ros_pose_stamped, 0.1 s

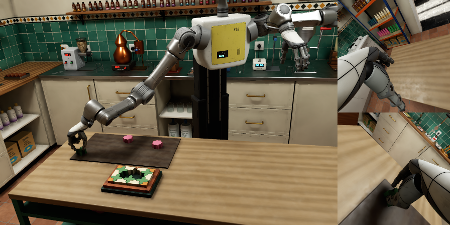R 188 -905 891, 0 0 -100, -34 -94 0, 14, tips 15 30 134, 16 72 135, 7 47 80, -11 43 71. L 565 46 1263, 0 0 -100, -100 0 0, 104, tips 9 10 133, 25 -112 135, 6 -113 135, -11 -113 131. Base. Camera 1588 -875 1631, -87 29 -40, 34 94 -7
right_pose: {position: {x: 0.1879, y: -0.9047, z: 0.8906}, orientation: {x: -0.985, y: 0.175, z: 0.001, w: 0.000}}
right_gripper: {position: 0.0138}
right_thumb: {thumb_x: 0.0151, thumb_y: 0.0296, thumb_z: 0.1340}
right_index: {index_x: 0.0164, index_y: 0.0720, index_z: 0.1355}
right_middle: {middle_x: 0.0068, middle_y: 0.0472, middle_z: 0.0798}
right_ring: {ring_x: -0.0106, ring_y: 0.0434, ring_z: 0.0713}
left_pose: {position: {x: 0.5646, y: 0.0461, z: 1.2626}, orientation: {x: 0.707, y: -0.707, z: -0.001, w: 0.000}}
left_gripper: {position: 0.1037}
left_thumb: {thumb_x: 0.0088, thumb_y: 0.0099, thumb_z: 0.1331}
left_index: {index_x: 0.0249, index_y: -0.1124, index_z: 0.1349}
left_middle: {middle_x: 0.0065, middle_y: -0.1126, middle_z: 0.1353}
left_ring: {ring_x: -0.0113, ring_y: -0.1132, ring_z: 0.1313}
base: {forward: 0.0000, left: 0.0000, turn_left: 0.000}

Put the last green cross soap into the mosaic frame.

right_pose: {position: {x: 0.1876, y: -0.9048, z: 0.8767}, orientation: {x: -0.985, y: 0.175, z: 0.001, w: 0.000}}
right_gripper: {position: 0.0136}
right_thumb: {thumb_x: 0.0153, thumb_y: 0.0297, thumb_z: 0.1340}
right_index: {index_x: 0.0162, index_y: 0.0716, index_z: 0.1354}
right_middle: {middle_x: 0.0067, middle_y: 0.0473, middle_z: 0.0797}
right_ring: {ring_x: -0.0106, ring_y: 0.0434, ring_z: 0.0714}
left_pose: {position: {x: 0.5647, y: 0.0460, z: 1.2626}, orientation: {x: 0.707, y: -0.707, z: -0.001, w: 0.000}}
